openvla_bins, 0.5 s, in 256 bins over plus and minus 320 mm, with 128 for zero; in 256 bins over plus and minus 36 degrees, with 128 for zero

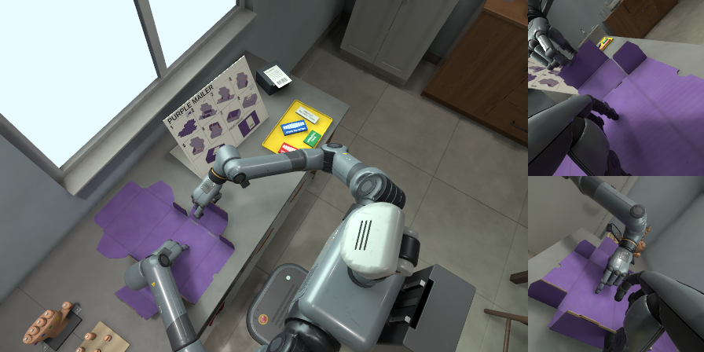R -201 112 1171, -15 51 85, -70 55 -45, 32, tips 17 13 110, 27 79 111, 6 44 75, -13 40 67. L -318 291 1190, -14 36 92, -54 75 -37, 65, tips 17 10 122, 28 -98 125, 6 -44 75, -13 -40 67. Camera 1232, 6 -44 -90

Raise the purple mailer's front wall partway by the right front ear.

145 112 134 130 124 124 85 128 128 128 128 128 128 128 128 128 128 128 128 128 128 128 128 128 128 131 128 128 128 128 129 128 128 128 128 128 128 128
